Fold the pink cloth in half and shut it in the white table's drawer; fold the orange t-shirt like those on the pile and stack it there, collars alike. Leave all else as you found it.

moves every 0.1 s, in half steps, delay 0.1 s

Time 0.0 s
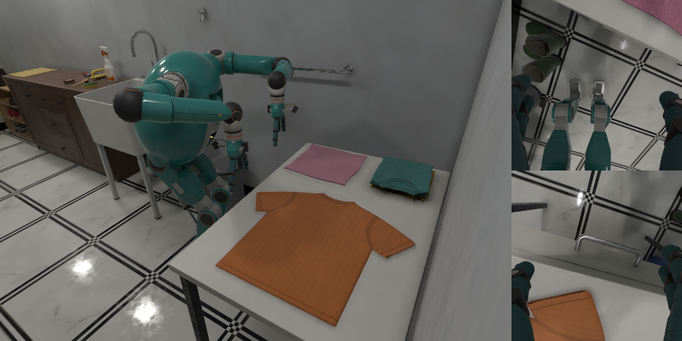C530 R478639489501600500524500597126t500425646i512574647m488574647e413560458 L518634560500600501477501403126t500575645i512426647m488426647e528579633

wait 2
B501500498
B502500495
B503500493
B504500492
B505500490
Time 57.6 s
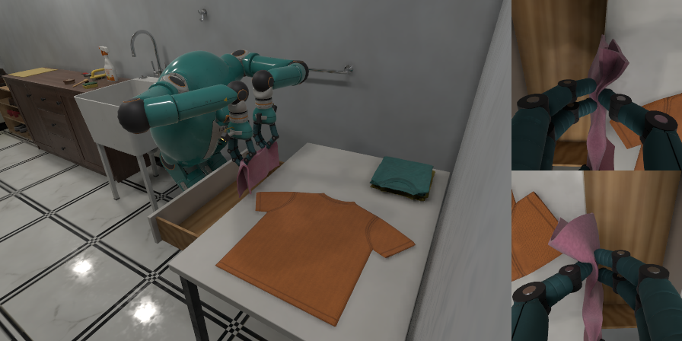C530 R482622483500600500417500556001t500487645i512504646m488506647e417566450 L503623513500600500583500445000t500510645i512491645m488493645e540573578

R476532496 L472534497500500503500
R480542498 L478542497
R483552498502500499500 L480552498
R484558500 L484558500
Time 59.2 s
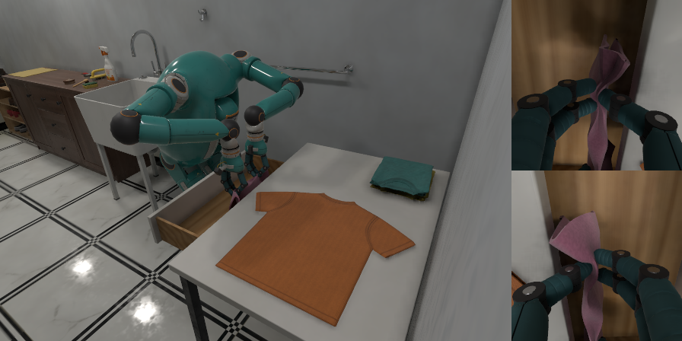C530 R474651482500600500417500556001t500487645i512504646m488506647e410574450 L495652512499600500583501445000t500510645i512491645m488493645e535590575

hold
R500502500 L500502500
R498504501 L500504500
R498510501 L498510501
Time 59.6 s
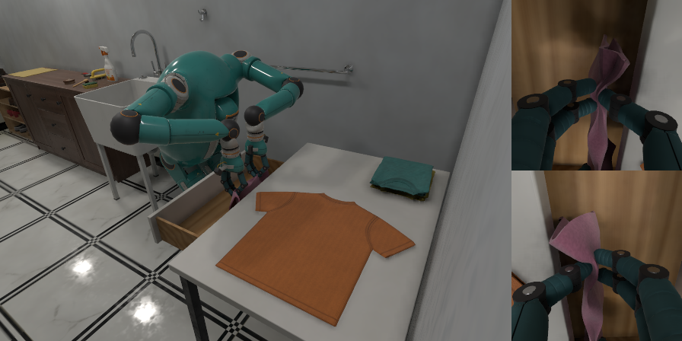C530 R474651482500600500417500556001t500487645i512504646m488506647e410574450 L495652512499600500583501445000t500510645i512491645m488493645e535590575

R497514500 L497514502
R496520501 L495520504
R492524503 L492524503
R489526506 L491526505500500497500
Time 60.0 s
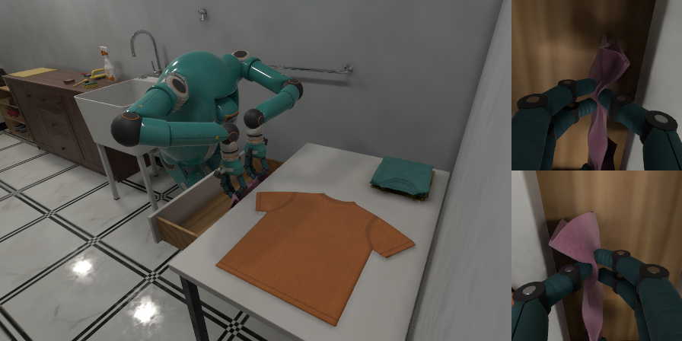C530 R473655483500600500417500556001t500487645i512504646m488506647e410576450 L494656513499600500583501445000t500510645i512491645m488493645e534592576

R488526507 L489526509
R485526510 L483524511
R482522512 L480522513
R477518516 L478520515
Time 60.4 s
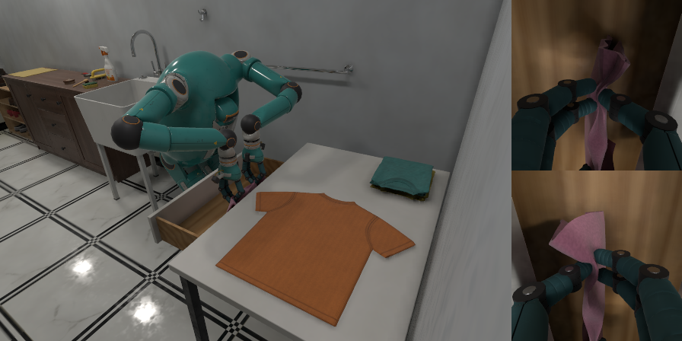C530 R471660484500600500417500555001t500487645i512504646m488506647e409578450 L491661515501600500583500445000t500510645i512491645m488493645e533594576

R475516517 L475518517
R474518518 L474518518
R474520516 L475520517
R477520516 L477522516
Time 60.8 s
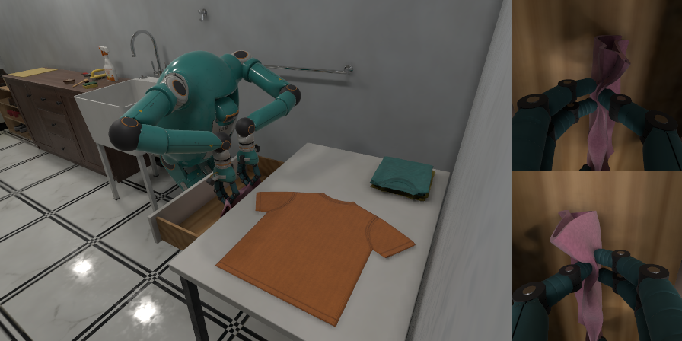C530 R465664488500600500417500555001t500487645i512504646m488506647e407579451 L486665518501600500583499445000t500510645i512491645m488493645e532597576

R478520515 L478522515
R478522515 L478522515
R478524515 L478522515
R478524515 L478524515
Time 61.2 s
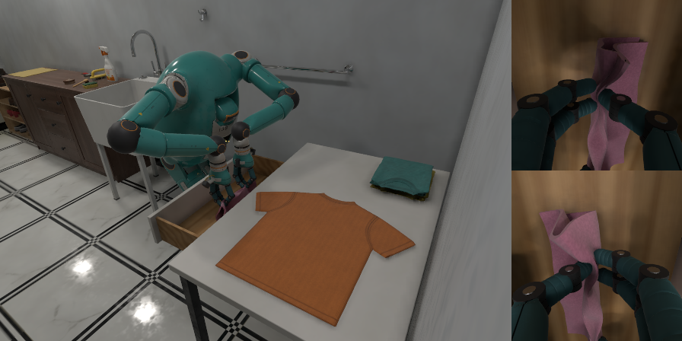C530 R460670491500600500417500555001t500487645i512504646m488506647e405582451 L481670522501600500583499445000t500510645i512491645m488493645e530601576

R478524515 L478524515
R480524513 L478524515
R480524513 L480524513
R482522512 L482524512
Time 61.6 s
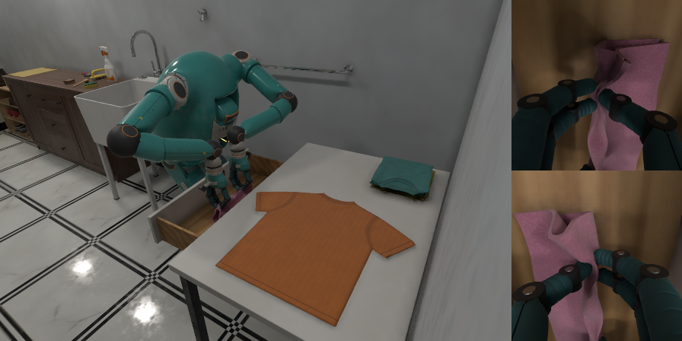C530 R456674494500600500417500555001t500487645i512504646m488506647e404584452 L477675524501600500583499445000t500510645i512491645m488493645e529604576

R484520512 L486522511
R487518510 L489518509
R491514507 L491514507
R492510503 L491510505
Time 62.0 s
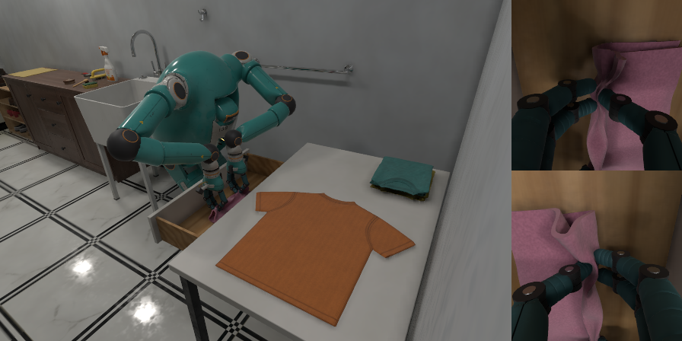C530 R453679496500600500417500555001t500487645i512504646m488506647e403588452 L474679526501600500583499445000t500510645i512491645m488493645e527607576

R494508502 L494508502
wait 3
Rt500527484i500481489m500480488 Lt500476485i500517491m500517491
Rt500508495i500500497m500499496 Lt500495495i500501498m500500498
Rt500489500i500519501m500518500 Lt500514500i500485501m500483501
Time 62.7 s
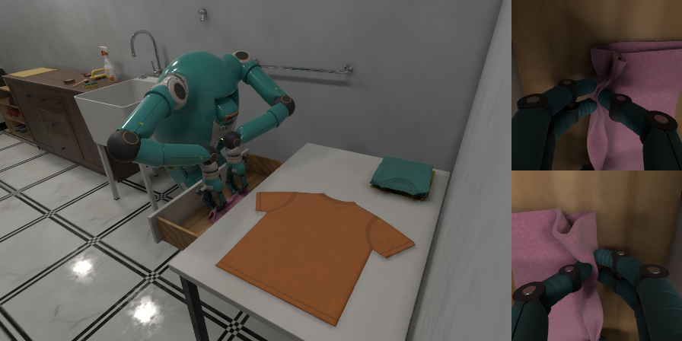C530 R452680497499600500417500555001t500487645i512505646m488506647e402589453 L473681527501600500583499445000t500510645i512491645m488493645e526608576

Rt500483501i500523501m500522501 Lt500519501i500481501m500479501
Rt500480502i500524501m500523501 Lt500521502i500479502m500478502
Rt500489501i500512500m500512500 Lt500512501i500489501m500489501
Rt500497500i500504500m500504500 Lt500504500i500496500m500496500
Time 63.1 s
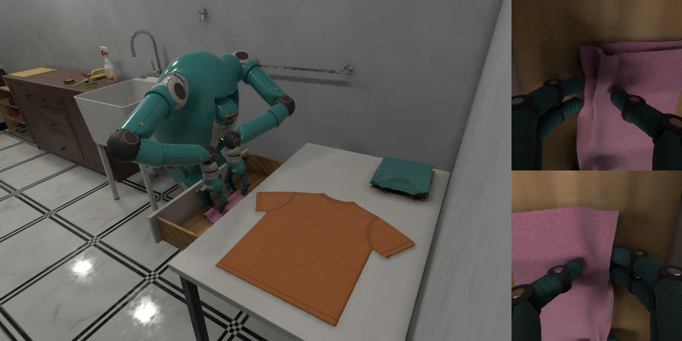C530 R452680496499600500417500555039t500471646i512527647m488527647e402589453 L473681527501600500583499445038t500528645i512473646m488473647e526608576

Ri500499500 Lt500499500i500501500m500501500
Rm500499500 Li500501500m500501500
hold
hold
R500498500502500499500 L500496500
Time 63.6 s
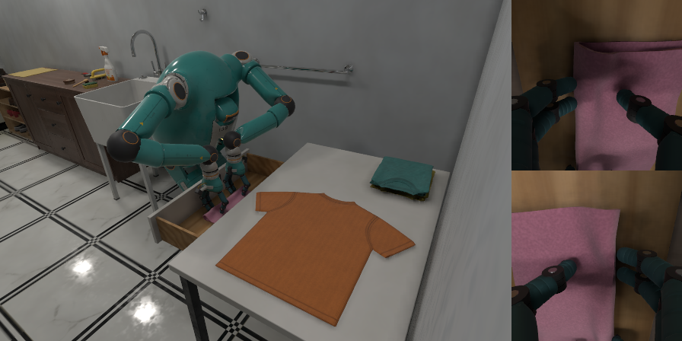C530 R452680496499600500417500555041t500470646i512528646m488529647e402589453 L473681527501600500583499445040t500529645i512472646m488472647e526608576

R500496500503500498500 L500490500
R500492500506500495500 L500480500500500503500
R500490500508500494500 L501472502
R499488498509500493500 L501464502
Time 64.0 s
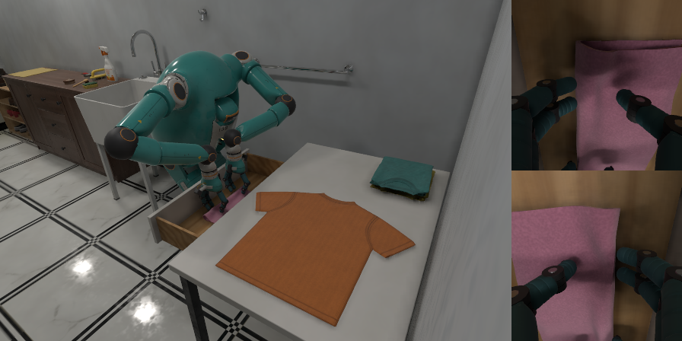C530 R452679497502600503417500555041t500470646i512528646m488528647e401586453 L473678527500600500583500445040t500529645i512472646m488472647e527607576

R499486498513498490500 L504458502
R499482498517498489500 L507450502
R499480498518500488500 L511444504
R500482497515502483500 L521440504
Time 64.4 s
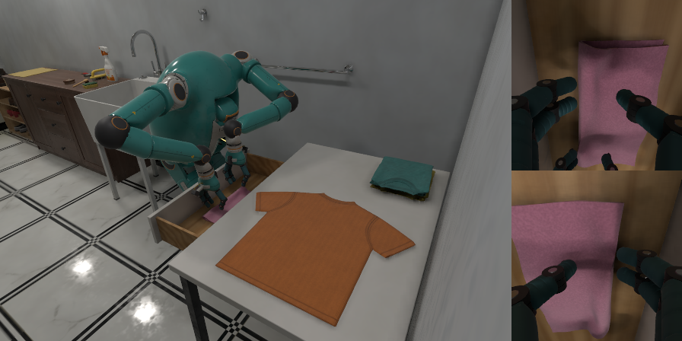C530 R452675496510598515416501555041t500470646i512528646m488528647e396575453 L474666528500600500583500445040t500529645i512472646m488472647e530601576

R502484499509502480500 L532438508
R509486498505502478500 L540438512
R516488498501502476500 L547440514
R523488500500502474500 L549446517
